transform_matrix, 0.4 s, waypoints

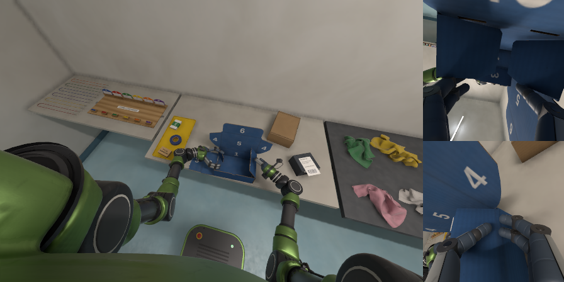R 579 -137 903, 74 45 -51, 3 -77 -64, 12, tips 0 -12 140, 12 18 144, -12 15 142. L 537 82 887, -3 -99 -13, 100 -2 -9, 82, tips 0 48 146, 12 -54 146, -12 -49 147. Base. Head 15 55. Camera 99 17 1698, 56 15 -82, 26 -97 0
right matrix: 0.676 0.025 0.737 0.579 -0.457 -0.769 0.446 -0.137 0.578 -0.638 -0.508 0.903; gripper: 0.012; thumb: 0.000 -0.012 0.140; index: 0.012 0.018 0.144; middle: -0.012 0.015 0.142
left matrix: -0.087 0.996 -0.029 0.537 0.132 -0.017 -0.991 0.082 -0.987 -0.090 -0.130 0.887; gripper: 0.082; thumb: 0.000 0.048 0.146; index: 0.012 -0.054 0.146; middle: -0.012 -0.049 0.147
base: 0.000 0.000 0.000
head: 0.261 0.959

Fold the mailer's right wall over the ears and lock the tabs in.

right matrix: 0.672 0.030 0.740 0.580 -0.191 -0.958 0.213 -0.123 0.715 -0.285 -0.638 0.875; gripper: 0.063; thumb: 0.000 -0.046 0.147; index: 0.012 0.030 0.147; middle: -0.012 0.039 0.148
left matrix: -0.087 0.996 -0.027 0.536 0.133 -0.015 -0.991 0.081 -0.987 -0.090 -0.132 0.880; gripper: 0.084; thumb: 0.000 0.051 0.145; index: 0.012 -0.050 0.147; middle: -0.012 -0.050 0.147
head: 0.264 0.960
